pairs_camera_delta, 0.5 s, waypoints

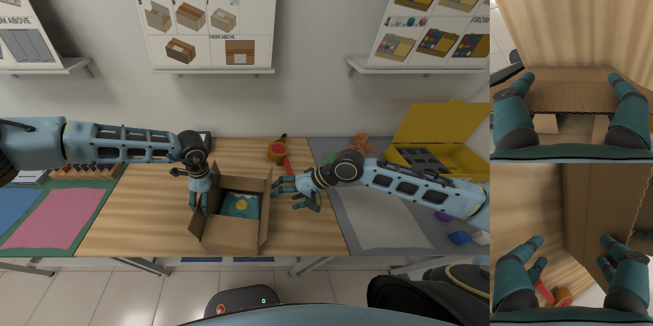R 136 114 558, -53 49 69, -83 -46 -31, 80, tips 19 -48 131, 19 49 131, -19 49 131, -19 -48 131. L -129 111 560, 0 66 75, 17 -74 65, 105, tips 19 60 131, 19 -60 131, -19 -60 131, -19 60 131. Base. Head -9 49. Camera 644, 0 -66 -75

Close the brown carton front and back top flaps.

R: position x=-1 y=-1 z=+0 grip=+1 thumb thumb_x=+0 thumb_y=+0 thumb_z=+0 index index_x=+0 index_y=+0 index_z=+0 middle middle_x=+0 middle_y=+0 middle_z=+0 ring ring_x=+0 ring_y=+0 ring_z=+0 | L: position x=+1 y=+6 z=+8 grip=+1 thumb thumb_x=+0 thumb_y=+0 thumb_z=+0 index index_x=+0 index_y=+0 index_z=+0 middle middle_x=+0 middle_y=+0 middle_z=+0 ring ring_x=+0 ring_y=+1 ring_z=+0 | base forward=+0 left=+0 turn_left=+0.0
